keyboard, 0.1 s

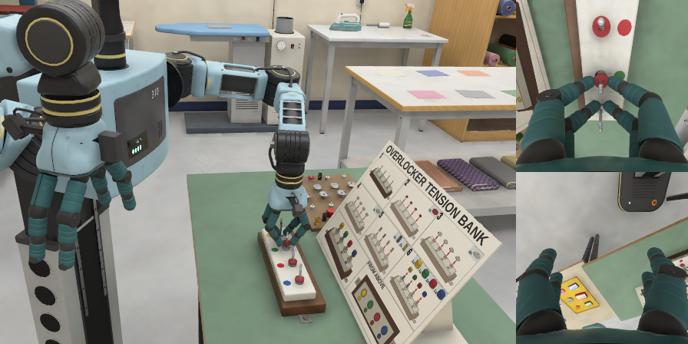R -191 312 481, 0 100 0, 28 0 96, 112, tips 19 -66 131, 19 66 131, -19 66 131, -19 -66 131. L 88 593 897, 0 100 0, -98 0 -18, 14, tips 19 14 131, 19 -17 131, -19 -9 129, -19 10 129. Base. Camera 660, 2 44 90, 100 -5 0

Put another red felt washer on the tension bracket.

L> x14 thumb 0 2 1 index 0 -4 1
